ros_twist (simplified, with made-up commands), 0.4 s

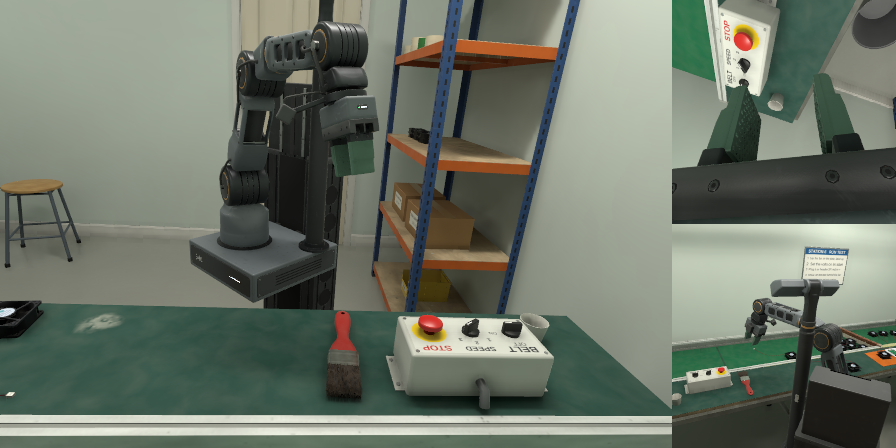R 201 493 308, 2 28 -96, -35 -90 -27, 44. Camera 694 879 426, -72 -61 -33, -66 75 7

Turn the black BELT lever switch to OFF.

twist: {linear: {x: -0.094, y: 0.174, z: -0.111}, angular: {x: 0.24, y: 0.07, z: -0.24}}
gripper: {position: 0.044}
